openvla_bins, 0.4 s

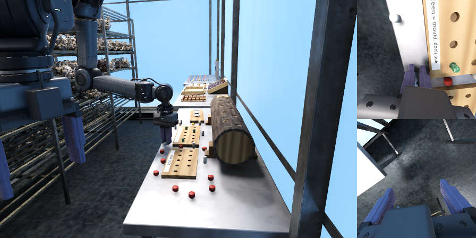R -188 69 324, 4 96 28, -50 26 -83, 94. L -50 94 987, 3 96 28, 90 10 -43, 11. Base. Camera 381, -4 -96 -28

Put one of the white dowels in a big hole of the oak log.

128 128 128 128 128 128 255 166 93 108 139 186 133 0 128 128 128
